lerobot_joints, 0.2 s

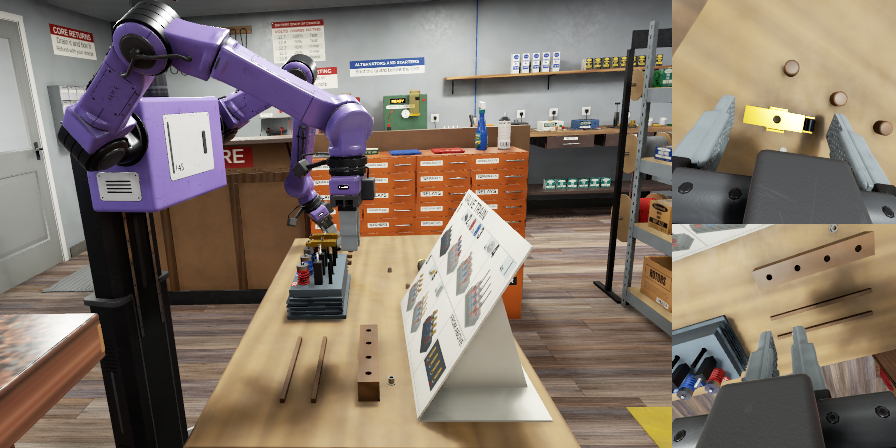R joints 132 22 24 83 -18 -71 37, 579 -245 229, 0 0 -100, 8 -100 0, 18. L joints 121 -3 -19 135 -16 45 22, 365 393 49, 41 28 -87, 55 -83 0, 88. Torso joints 827. Base. Camera 782 -1055 474, -26 93 -25, 96 26 -5
{"right_j1.pos": 131.6, "right_j2.pos": 21.6, "right_j3.pos": 23.9, "right_j4.pos": 82.6, "right_j5.pos": -17.9, "right_j6.pos": -70.5, "right_j7.pos": 36.9, "right_grip.pos": 19, "left_j1.pos": 121.0, "left_j2.pos": -2.7, "left_j3.pos": -18.7, "left_j4.pos": 134.7, "left_j5.pos": -16.1, "left_j6.pos": 44.9, "left_j7.pos": 22.3, "left_grip.pos": 94, "t1.pos": 827.4, "forward.pos": 0.0, "left.pos": 0.0, "turn_left.pos": 0.0}

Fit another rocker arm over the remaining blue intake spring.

{"right_j1.pos": 131.7, "right_j2.pos": 21.6, "right_j3.pos": 23.9, "right_j4.pos": 82.7, "right_j5.pos": -18.0, "right_j6.pos": -70.5, "right_j7.pos": 36.9, "right_grip.pos": 19, "left_j1.pos": 117.0, "left_j2.pos": -2.0, "left_j3.pos": -18.3, "left_j4.pos": 132.6, "left_j5.pos": -16.3, "left_j6.pos": 47.9, "left_j7.pos": 21.4, "left_grip.pos": 94, "t1.pos": 827.4, "forward.pos": 0.0, "left.pos": 0.0, "turn_left.pos": 0.0}
